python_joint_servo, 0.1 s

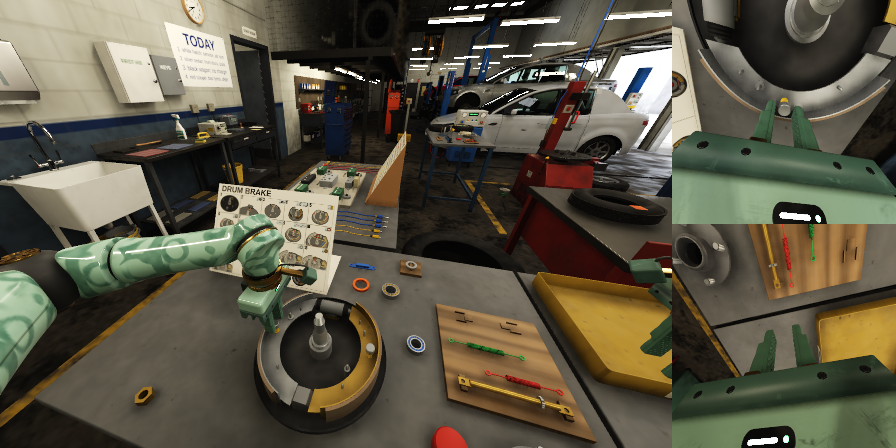R joints 128 69 -118 105 -114 109 -91, 444 -392 1064, 0 -1 -100, 100 -1 0, 24. L joints 83 53 -80 119 -136 114 116, 421 229 971, 1 0 -100, -100 1 -1, 24. Torso joints 334. Base. Head 14 31. Camera 155 22 1395, 83 21 -51, 25 -97 0
right.servo_j([2.238, 1.204, -2.055, 1.828, -1.994, 1.895, -1.592])
right.gripper.move(0.024)
left.servo_j([1.446, 0.930, -1.390, 2.069, -2.373, 1.987, 2.027])
left.gripper.move(0.024)
torso.move(0.334)
base.move(0.000, 0.000, 0.000)
head.move(0.251, 0.534)

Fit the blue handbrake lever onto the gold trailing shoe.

left.servo_j([1.452, 0.930, -1.388, 2.071, -2.369, 1.994, 2.026])
